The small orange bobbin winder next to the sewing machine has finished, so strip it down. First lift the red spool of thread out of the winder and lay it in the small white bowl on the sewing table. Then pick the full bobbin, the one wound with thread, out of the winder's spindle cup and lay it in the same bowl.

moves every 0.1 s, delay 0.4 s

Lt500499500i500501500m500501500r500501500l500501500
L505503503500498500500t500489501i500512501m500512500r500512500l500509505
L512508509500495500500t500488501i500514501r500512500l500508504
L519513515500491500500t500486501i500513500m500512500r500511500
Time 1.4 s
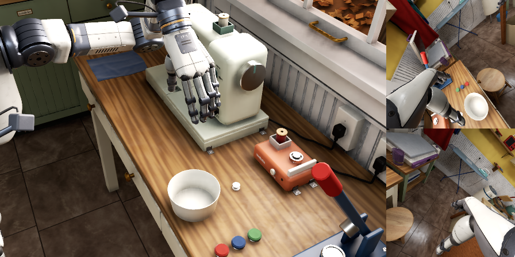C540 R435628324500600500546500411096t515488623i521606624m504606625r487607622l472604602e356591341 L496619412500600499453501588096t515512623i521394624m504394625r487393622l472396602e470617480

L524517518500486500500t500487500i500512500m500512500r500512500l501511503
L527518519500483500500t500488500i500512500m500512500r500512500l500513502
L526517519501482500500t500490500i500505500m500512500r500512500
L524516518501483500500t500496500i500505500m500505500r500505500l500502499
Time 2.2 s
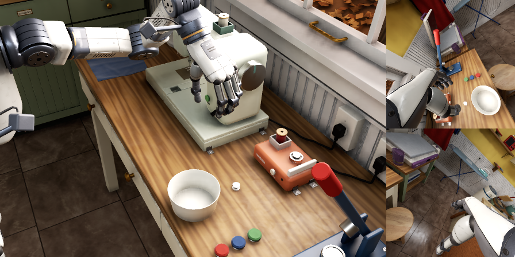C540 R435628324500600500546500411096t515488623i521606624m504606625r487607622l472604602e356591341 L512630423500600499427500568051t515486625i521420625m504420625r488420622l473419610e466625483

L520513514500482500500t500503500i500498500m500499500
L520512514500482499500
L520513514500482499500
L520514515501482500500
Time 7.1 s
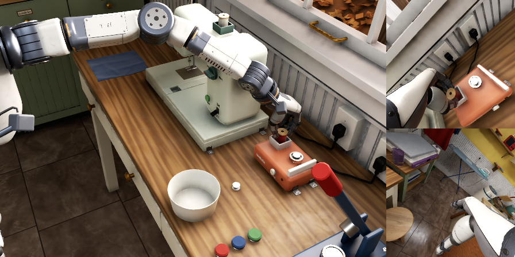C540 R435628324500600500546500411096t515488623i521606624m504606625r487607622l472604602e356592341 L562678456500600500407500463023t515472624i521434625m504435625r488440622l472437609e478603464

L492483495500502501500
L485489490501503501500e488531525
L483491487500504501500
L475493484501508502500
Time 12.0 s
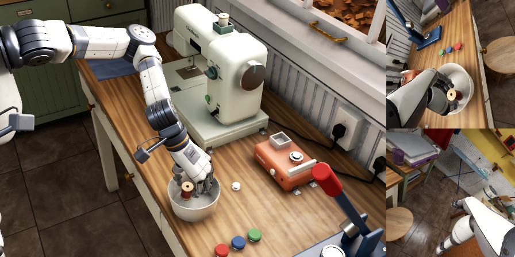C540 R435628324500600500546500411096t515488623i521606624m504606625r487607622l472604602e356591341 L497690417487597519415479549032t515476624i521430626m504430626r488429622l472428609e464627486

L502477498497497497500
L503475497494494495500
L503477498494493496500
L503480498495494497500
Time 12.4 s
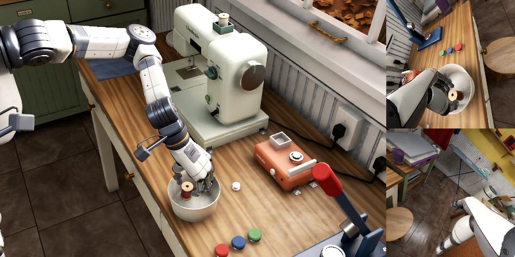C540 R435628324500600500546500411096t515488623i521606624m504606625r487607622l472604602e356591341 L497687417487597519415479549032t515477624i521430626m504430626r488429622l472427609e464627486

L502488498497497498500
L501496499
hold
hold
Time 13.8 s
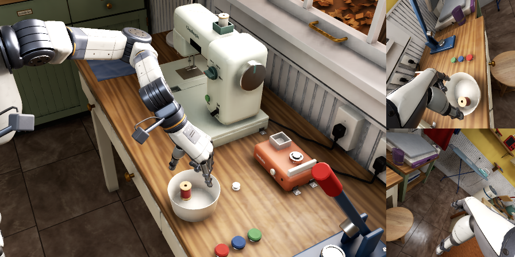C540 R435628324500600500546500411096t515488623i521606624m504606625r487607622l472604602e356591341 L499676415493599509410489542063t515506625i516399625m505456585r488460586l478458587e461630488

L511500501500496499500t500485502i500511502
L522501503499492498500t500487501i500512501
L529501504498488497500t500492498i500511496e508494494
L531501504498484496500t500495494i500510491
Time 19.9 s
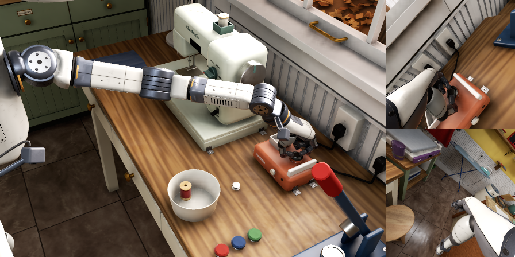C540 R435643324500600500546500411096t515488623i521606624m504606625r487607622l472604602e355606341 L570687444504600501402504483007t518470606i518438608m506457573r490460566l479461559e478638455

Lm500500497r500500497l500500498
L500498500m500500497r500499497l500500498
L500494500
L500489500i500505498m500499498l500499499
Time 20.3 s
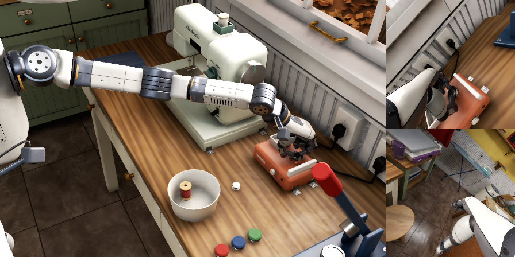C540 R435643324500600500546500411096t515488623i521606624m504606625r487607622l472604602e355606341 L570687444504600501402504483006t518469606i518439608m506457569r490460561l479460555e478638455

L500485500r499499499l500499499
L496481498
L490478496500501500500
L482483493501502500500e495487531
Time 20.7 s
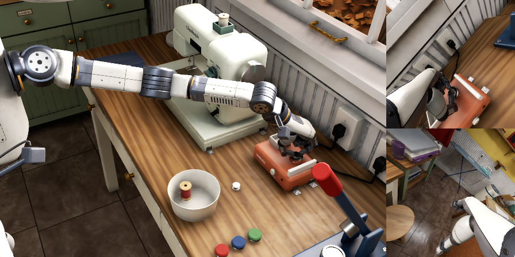C540 R435643324500600500546500411096t515488623i521606624m504606625r487607622l472604602e355606341 L570684444504600501402504483006t518469606i518439608m506456566r490459558l479460553e478637456

L475489489501503500500e494475536
L469494485501503501500e495457532
L463496480501505502500e493441522
L455500479501506502500e492444514
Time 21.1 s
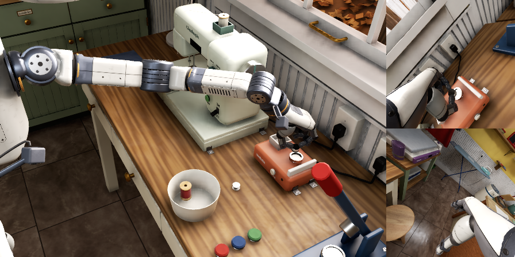C540 R435643324500600500546500411096t515488623i521606624m504606625r487607622l472604602e356606341 L566676442505600501401505484006t518469607i518439608m506456565r490458558l478459553e477634465

L451502478502506502500e491455507
L451501479502506502500e491468505
L451500478502507502500
L452499477501507502500
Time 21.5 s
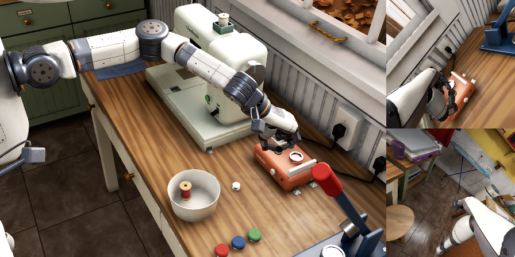C540 R435643324500600500546500411096t515488623i521606624m504606625r487607622l472604602e356606341 L552674435504600504401504490006t518469607i518439608m506456565r490458558l478459553e475619474

L452499477502507502500
L453500477502507502500
L456501478501506501500
L460503480501505501500
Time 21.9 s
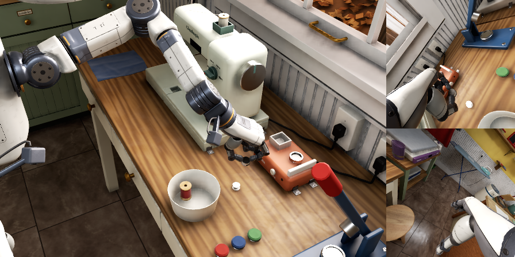C540 R435643324500600500546500411096t515488623i521606624m504606625r487607622l472604602e356606341 L528675424502600507400502501006t518469607i518439608m506456565r490458558l478459553e471602477

L467508484501503501500
L474512487501502501500
L483514492
L491514496
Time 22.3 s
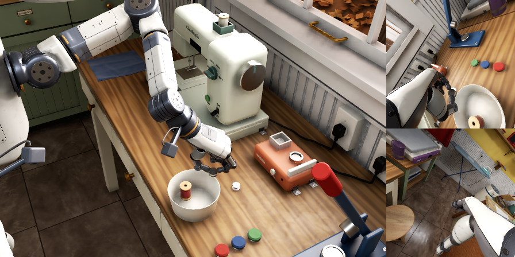C540 R435643324500600500546500411096t515488623i521606624m504606625r487607622l472604602e356606341 L511675416502600509400501509006t518469607i518439608m506456565r490458558l478459553e470602476

L497509498
hold
hold
L500500500
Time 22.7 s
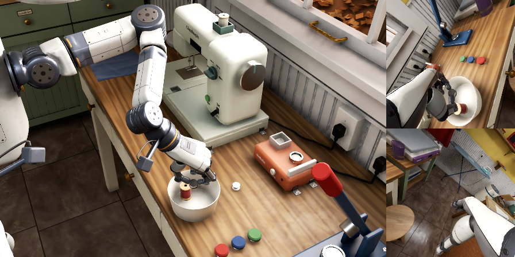C540 R435643324500600500546500411096t515488623i521606624m504606625r487607622l472604602e356606341 L501681412501599511401500512006t518469607i518439608m506456565r490458558l478459553e473610475

L500501500
L500508502
L501516504
L501523503
L500527501
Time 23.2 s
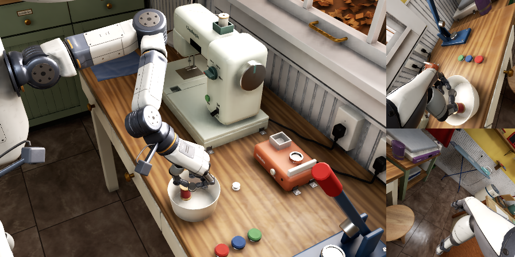C540 R435643324500600500546500411096t515488623i521606624m504606625r487607622l472604602e356606341 L500682411501599511401500512006t518469607i518439608m506456565r490458558l478459553e474612474

L499525500
L500521501
L500516501
L500512500
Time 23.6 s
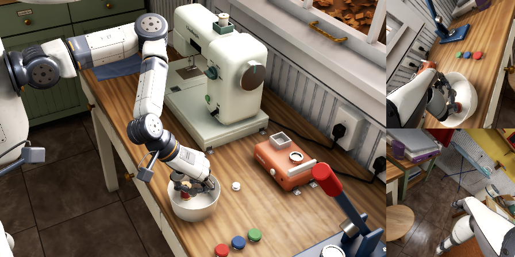C540 R435643324500600500546500411096t515488623i521606624m504606625r487607622l472604602e356606341 L501690413501599511401500512006t518469607i518439608m506456565r490458558l478459553e474615474

L500506500
L500502500
hold
hold
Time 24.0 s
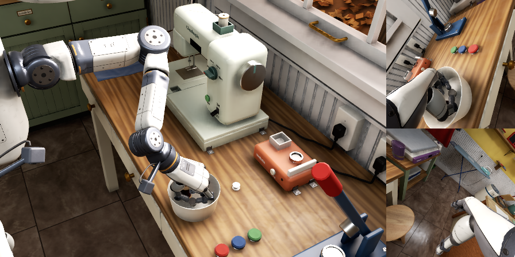C540 R435643324500600500546500411096t515488623i521606624m504606625r487607622l472604602e356606341 L501699413501599511401500512006t518469607i518439608m506456565r490458558l478459553e475624474

Lt500499499i500503498
Lt500500501i500501500
Lt500502500i500498500
Lt500504501i500496500
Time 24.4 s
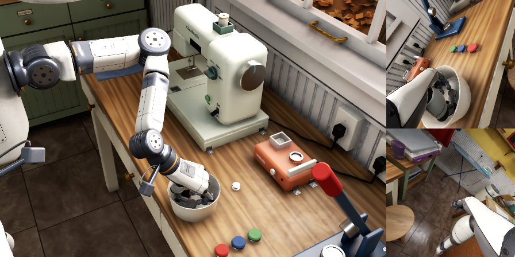C540 R435643324500600500546500411096t515488623i521606624m504606625r487607622l472604602e356606341 L501699413501599511401500512006t518469607i518439608m506456565r490458558l478459553e475624474

Lt500502500m500500501r500500501l500500501
Lm500501505r500501504l500501504
L500495500t500499499m500500506r500501504
L500486500m500500506r500500504l500500503
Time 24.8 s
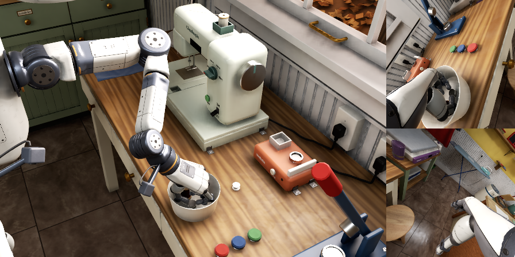C540 R435643324500600500546500411096t515488623i521606624m504606625r487607622l472604602e356606341 L501699413501599511401500512008t518470607i518438608m506456565r490458558l478459553e475624474

L500475499t498510500i498489499m500500504r500499503l500500502
L500467499t497515503i497485502m500500503r500500502
L501461499i498488502r500500502l501500501
L501458499t499506501l501500501
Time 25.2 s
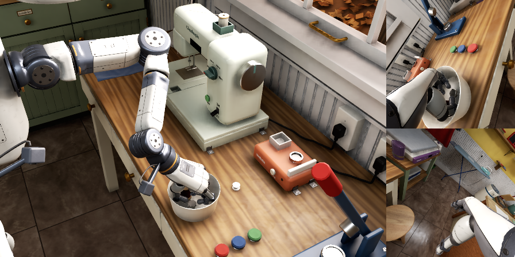C540 R435643324500600500546500411096t515488623i521606624m504606625r487607622l472604602e356606341 L501697413501599511401500512010t518471607i518435608m506456571r490459562l478460556e475622474

L501460498r500500501e493470504
L502465497r500501501e494478503
L503471496l500501501e497490502
L503476496e498494502
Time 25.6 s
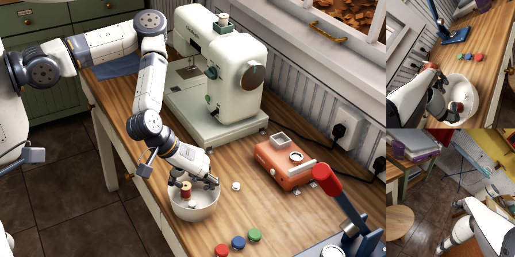C540 R435643324500600500546500411096t515488623i521606624m504606625r487607622l472604602e356606341 L501680412501599510401500512032t515486609i515420610m506456574r490459565l478460558e473609475

L502484497e499497500
Le500499500
hold
hold
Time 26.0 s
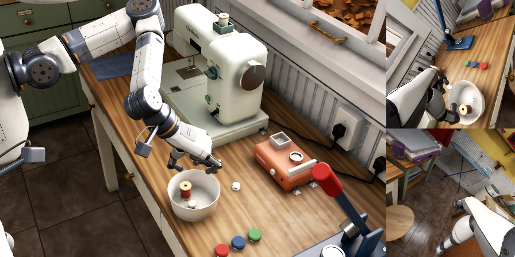C540 R435643324500600500546500411096t515488623i521606624m504606625r487607622l472604602e356606341 L502667411501599510401500512033t515486609i515420610m506456574r490460566l478461559e472603475

hold
hold
hold
hold
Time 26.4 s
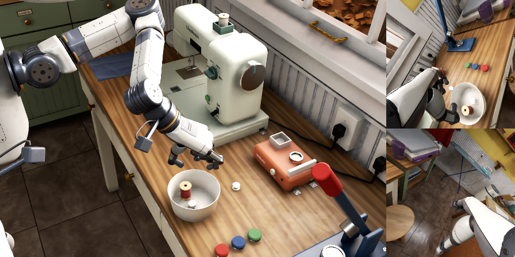C540 R435643324500600500546500411096t515488623i521606624m504606625r487607622l472604602e356606341 L502666410501599511401500512033t515486609i515420610m506456574r490460566l478461559e472603475

hold
hold
hold
hold
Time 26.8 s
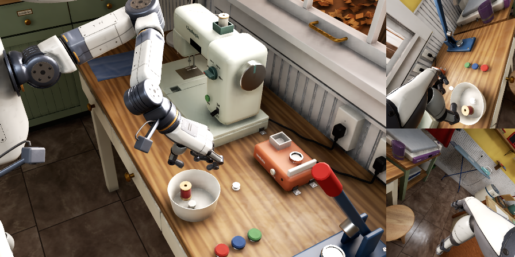C540 R435643324500600500546500411096t515488623i521606624m504606625r487607622l472604602e355606341 L502666410501599511401500512033t515486609i515420610m506456574r490460566l478461559e472603475

hold
hold
hold
hold
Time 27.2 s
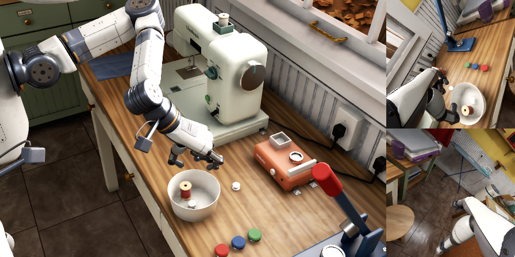C540 R435643324500600500546500411096t515488623i521606624m504606625r487607622l472604602e355606341 L502666410501599511401500512033t515486609i515420610m506456574r490460566l478461559e472603475

done
